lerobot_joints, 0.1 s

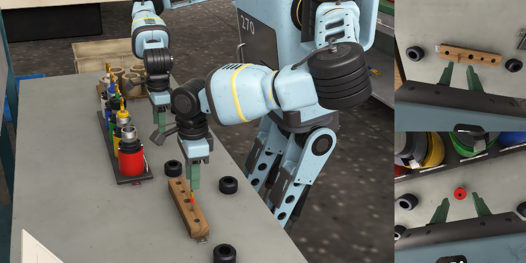R joints 91 19 -108 102 -105 71 -92, 376 -44 69, 1 0 -100, 0 -100 0, 54. L joints 96 65 -107 113 -100 72 -133, 388 337 118, 0 0 -100, -6 -100 0, 32. Torso joints 506. Base. Camera 650 1184 727, -27 -84 -48, -95 31 0
{"right_j1.pos": 90.6, "right_j2.pos": 18.6, "right_j3.pos": -108.5, "right_j4.pos": 102.2, "right_j5.pos": -104.9, "right_j6.pos": 71.3, "right_j7.pos": -92.2, "right_grip.pos": 49, "left_j1.pos": 96.3, "left_j2.pos": 65.2, "left_j3.pos": -106.9, "left_j4.pos": 113.5, "left_j5.pos": -100.1, "left_j6.pos": 71.6, "left_j7.pos": -133.2, "left_grip.pos": 29, "t1.pos": 505.5, "forward.pos": 0.0, "left.pos": 0.0, "turn_left.pos": 0.0}

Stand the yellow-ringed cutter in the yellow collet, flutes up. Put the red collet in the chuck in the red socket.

{"right_j1.pos": 88.9, "right_j2.pos": 18.1, "right_j3.pos": -109.4, "right_j4.pos": 100.3, "right_j5.pos": -106.5, "right_j6.pos": 69.9, "right_j7.pos": -92.6, "right_grip.pos": 49, "left_j1.pos": 93.3, "left_j2.pos": 64.1, "left_j3.pos": -107.7, "left_j4.pos": 111.0, "left_j5.pos": -102.1, "left_j6.pos": 68.5, "left_j7.pos": -133.7, "left_grip.pos": 29, "t1.pos": 505.5, "forward.pos": 0.0, "left.pos": -0.1, "turn_left.pos": 0.0}
